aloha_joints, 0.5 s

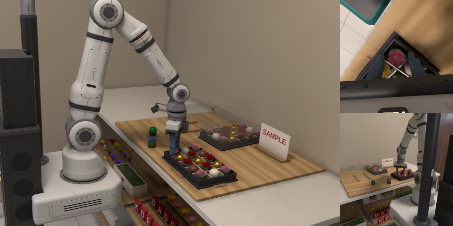R joints 10 5 137 0 38 35, 389 -55 837, 0 0 -100, 71 71 0, 46. Torso joints 362. Base. Camera -265 -1177 1404, 46 83 -31, 88 -47 6
[0.167, 0.090, 2.383, 0.001, 0.665, 0.615, 0.42, 0.362, 0.000, 0.000, 0.000]

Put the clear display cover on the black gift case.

[0.145, 0.051, 2.346, 0.004, 0.729, 0.626, 0.42, 0.362, 0.000, 0.000, 0.000]
